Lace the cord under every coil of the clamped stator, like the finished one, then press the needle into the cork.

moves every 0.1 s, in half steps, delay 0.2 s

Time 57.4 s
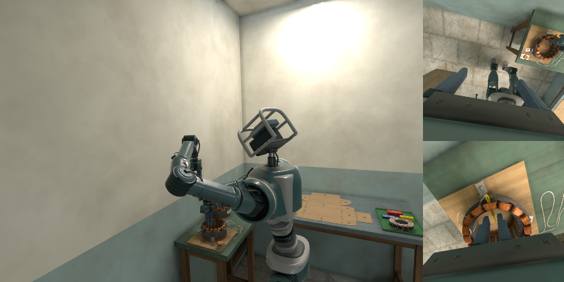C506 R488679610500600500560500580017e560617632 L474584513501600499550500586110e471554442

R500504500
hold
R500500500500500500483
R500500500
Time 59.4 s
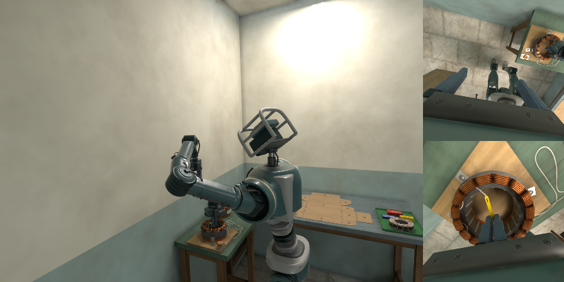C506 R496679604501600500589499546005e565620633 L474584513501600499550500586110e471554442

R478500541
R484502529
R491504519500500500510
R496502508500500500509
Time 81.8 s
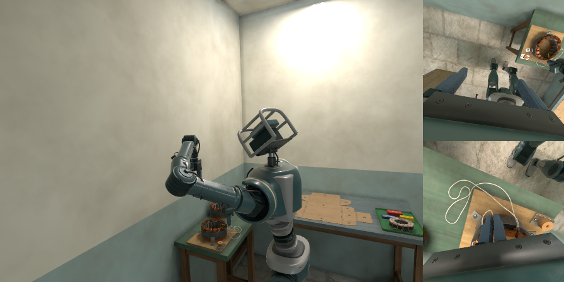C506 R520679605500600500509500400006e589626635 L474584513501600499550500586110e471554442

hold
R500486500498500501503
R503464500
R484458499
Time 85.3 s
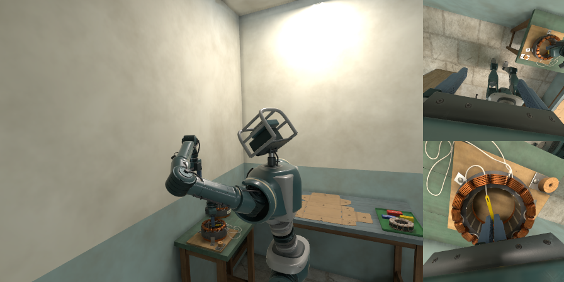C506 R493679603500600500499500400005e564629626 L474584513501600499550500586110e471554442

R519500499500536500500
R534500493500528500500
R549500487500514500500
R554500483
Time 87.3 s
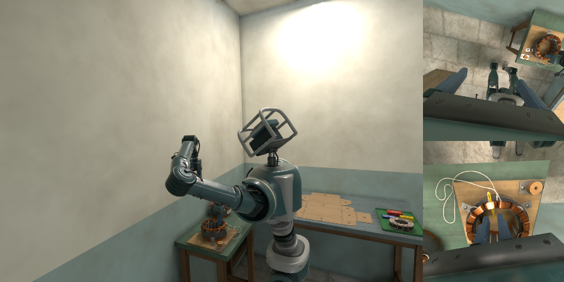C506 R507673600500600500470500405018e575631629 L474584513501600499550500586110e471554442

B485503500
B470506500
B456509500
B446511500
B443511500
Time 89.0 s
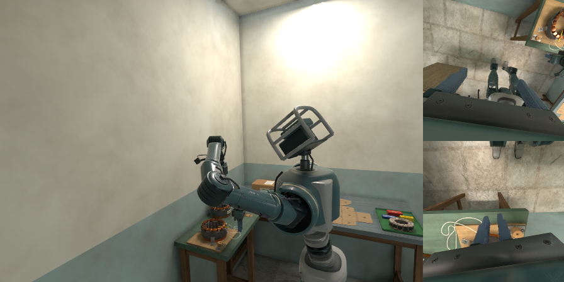C506 R535673575500600500470500405018e604631604 L503584488501600499550500586110e500554417

R485502523507500520500
R469504547511500536500
R458506565516500550500
R453504571519500558500
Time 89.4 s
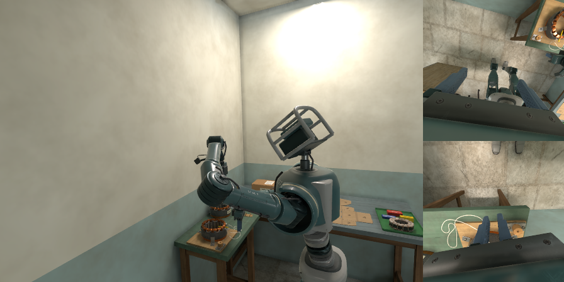C506 R532674579486599504470500405018e608630606 L503584488501600500550500586110e500554417

R455500567519500558500
R464498553515498546500
R476500535509498530500
R488500518503500515500
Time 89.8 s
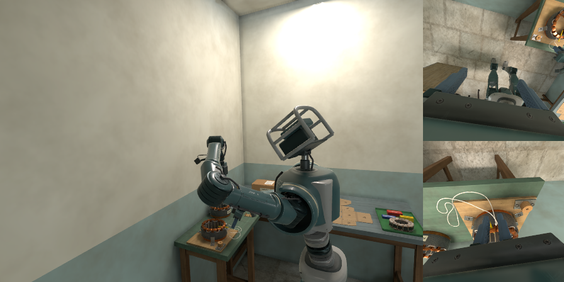C506 R524674592454587515469500405018e622629608 L503584488501600500550500586110e500554417

hold
R498500501501500502500
hold
R499500498500500500500
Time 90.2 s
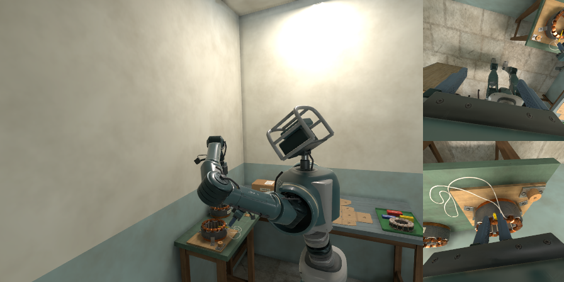C506 R522674595446582517470500405018e624629608 L503584488501600499550500586110e500554417

R497502500
R487514502500502500500
R475528506500504500500
R475528506
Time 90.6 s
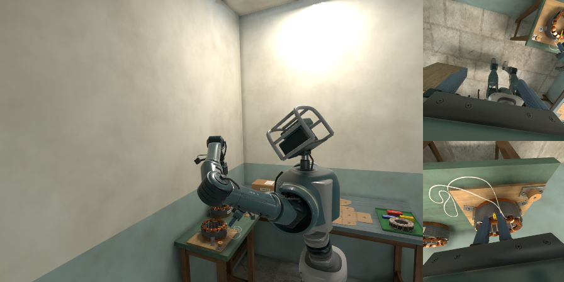C506 R521675595446582518469500405018e623630607 L503584488501600499550500586110e500554417

R481520504500502500482
hold
R498504504
hold
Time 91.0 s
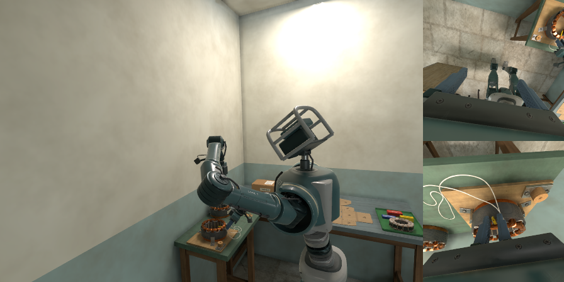C506 R517679595446582518468500405006e619633605 L504584487501600500550500586110e500554417

R501504509
R512502506500500497500
R522498504499500496500
R528498497493500497500
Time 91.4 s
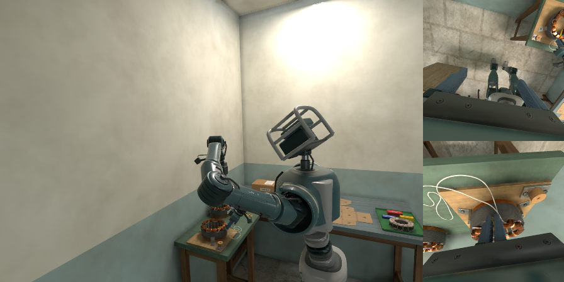C506 R517679595445582518469499405005e620632606 L503584487501600500550500586110e500554417

R529498492488500501500
R538496488481500504500
R552496483471500504500
R559492482458498500500
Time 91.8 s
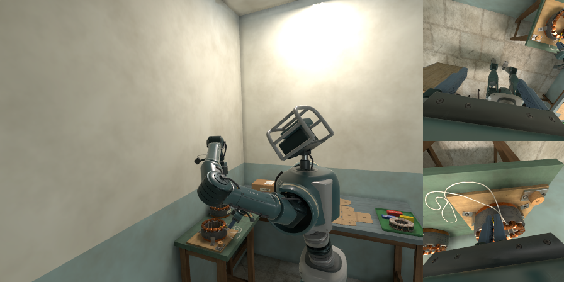C506 R523679594445583511468492405005e626630607 L503584488501600500550500586110e500554417

R557488484449498497500
R546476489440502492500
R535470494432504487500
R528464497428506485500
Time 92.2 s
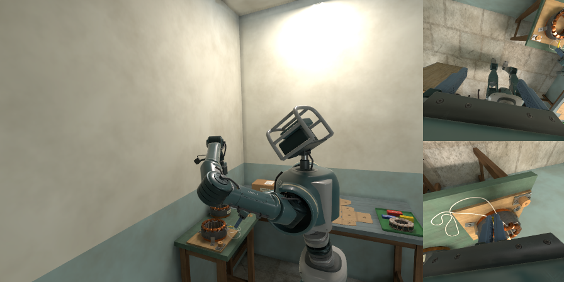C506 R533676592446582483468461414005e637621611 L503584488501600499550500586110e500554417

R524458500429510487500
R519450499430514491500
R511440502432518497500
R499428506433520509500
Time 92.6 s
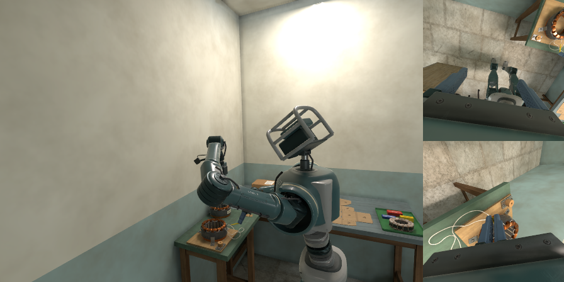C506 R538668592449569449458428445005e640618612 L503584488501600499550500586110e500554417

R490416507434522518500
R486410508436524521500
R486404508441522525500
R489396508455518527500
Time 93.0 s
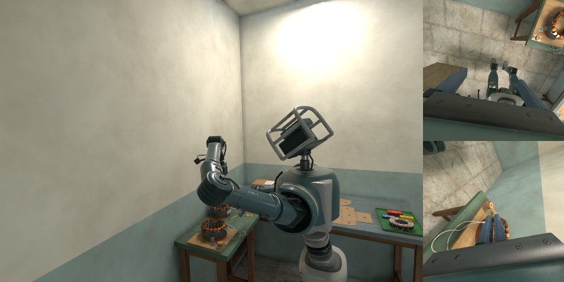C506 R536654593437541434459410484005e643620610 L503584488501600499550500586110e500554417

R490388507472512530500
R494380509488508531500
R497376510499504533500
R500370510505504534500
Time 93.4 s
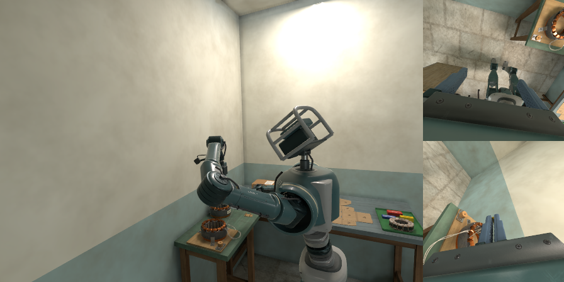C506 R533632596423509436477404513005e647621608 L503584488501600499550500586110e500554417

R501368509507504534500
R500366507507504534500
R500354507507504537500
R501354509507504537500
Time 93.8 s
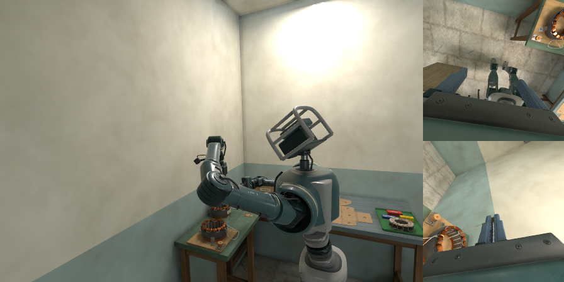C506 R532613598421499439494401509005e647618609 L503584488501600499550500586110e500554417

R504354509507504537500
R509358506508504536500
R513360505508506536500
R520366503508506536500
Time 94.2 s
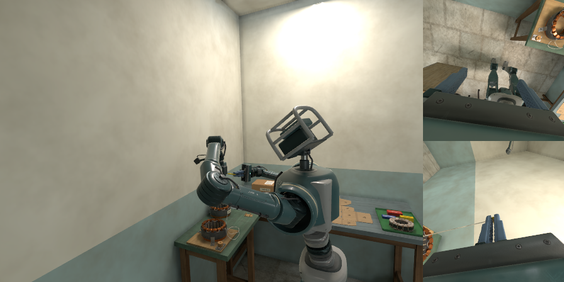C506 R532584601420485441517402501005e644615612 L503584488501600499550500586110e500554417

R524366502508508536500
R528360502508508536500
R530360501508508536500
R530362501510508535500
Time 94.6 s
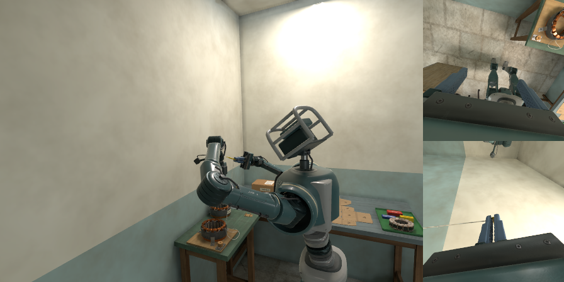C506 R534564602421476443534406494005e640612614 L503584488501600499550500586110e500554417

R531360502511508536500
R531362502510508535500
R531364502510510535500
R531364502510510535500
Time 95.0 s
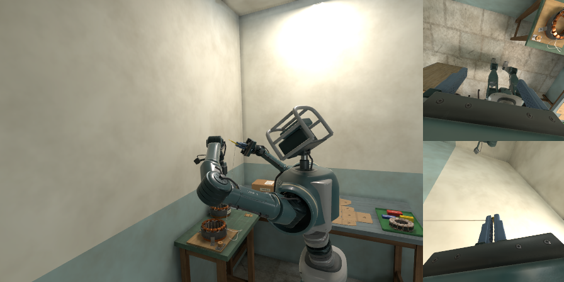C506 R538537603425465444552417482005e634606617 L503584488501600499550500586110e500554417

R531364502512508533500
R531366502512508533500
R531368502512510533500
R532368504512510533500
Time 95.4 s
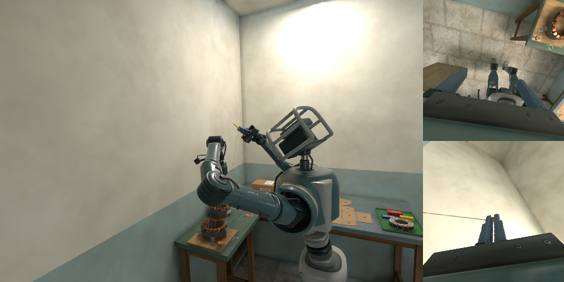C506 R543513604429456445566430472005e624598620 L503584488501600499550500586110e500554417

R536364502512508533500
R534366500513508532500
R533368501513508532500
R533370501512508531500
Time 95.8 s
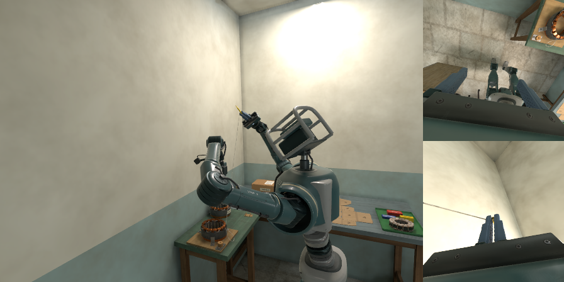C506 R546493605434450444574444463005e612584620 L503584488501600499550500586110e500554417

R533378501513508528500
R530392501508506521500
R528408497504504516500
R523422498
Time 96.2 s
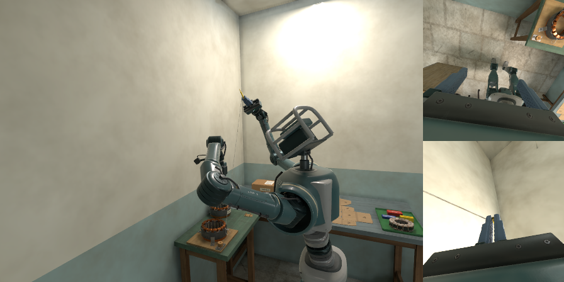C506 R550470606439447441579461453005e603567616 L503584488501600499550500586110e500554417

R520430498
R518436497
R514448499498500504500
R513460501
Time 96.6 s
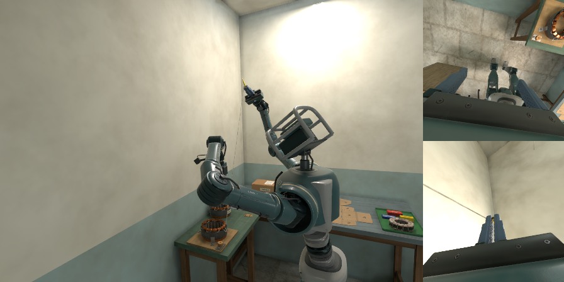C506 R553457606441445441580465452005e602553611 L503584488501600499550500586110e500554417

R507474500
R502486499
hold
hold
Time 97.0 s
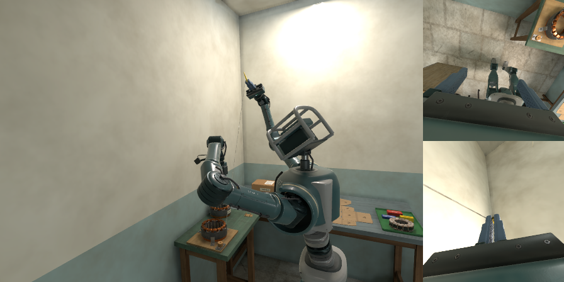C506 R555450606441444441581465452005e602547607 L503584488501600499550500586110e500554417

R503496498
hold
hold
hold
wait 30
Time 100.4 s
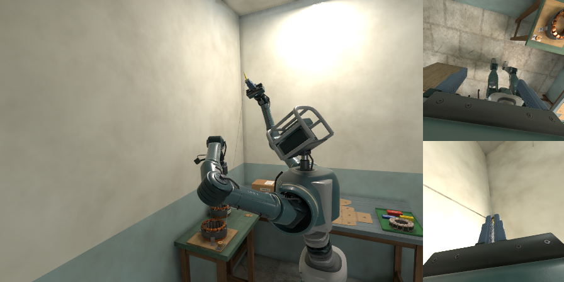C506 R555450606441444441581465452005e602547607 L503584488501600499550500586110e500554417

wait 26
R498510504495500496500
R493528510491502491500
R482556523484502482500
R472586533478502469500
R462612542472504461500
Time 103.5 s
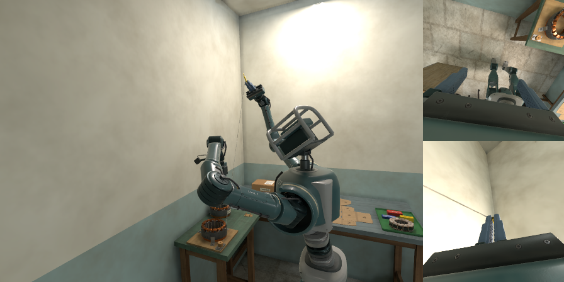C506 R553457609436445447576454455005e604554612 L503584487501600500550500586110e500554417

R461628548468504456500
R461634548466504453500
R459632549466504453500
R459630549465504454500
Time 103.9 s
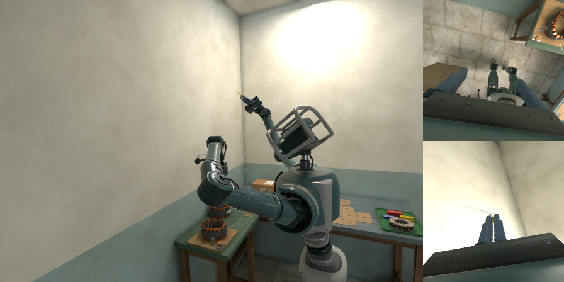C506 R546480618421455459559427465005e616572619 L503584488501600500550500586110e500554417

R459630549465504454500
R459630549463504455500
R461628548464504457500
R464630546464504457500
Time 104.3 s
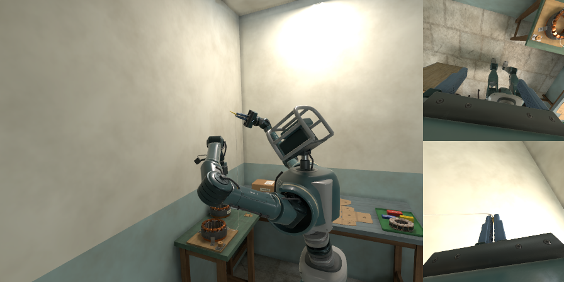C506 R538508628408474471531406486005e629581620 L503584488501600500550500586110e500554417

R469634539464504457500
R476638532464502457500
R482640523462502458500
R487640517464500460500
